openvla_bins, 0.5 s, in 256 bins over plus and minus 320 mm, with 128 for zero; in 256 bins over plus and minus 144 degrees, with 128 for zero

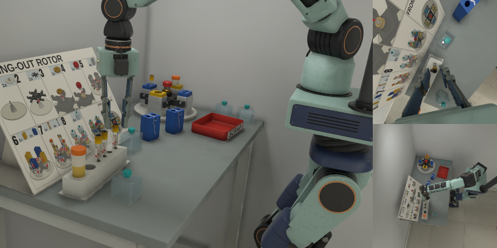R -182 -12 1021, -8 94 33, 93 -4 37, 32. Base. Camera 468, 9 -94 -33

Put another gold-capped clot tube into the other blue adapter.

128 132 130 128 128 128 13 128 128 128
